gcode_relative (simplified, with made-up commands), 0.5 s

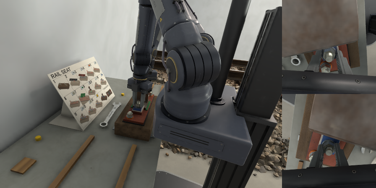R 320 -179 137, 0 0 -100, 83 55 0, 23. L 291 -18 136, 0 0 -100, -99 15 0, 32. Base. Camera 28 649 514, 32 -85 -42, -92 -39 8

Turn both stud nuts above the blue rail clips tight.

T1 G91 G1 X0.7 Y-0.4 Z-0.1 A0.0 B0.0 C-4.2 S0.2
T2 G91 G1 X0.0 Y-0.2 Z0.0 A0.1 B0.0 C45.0 S0.1
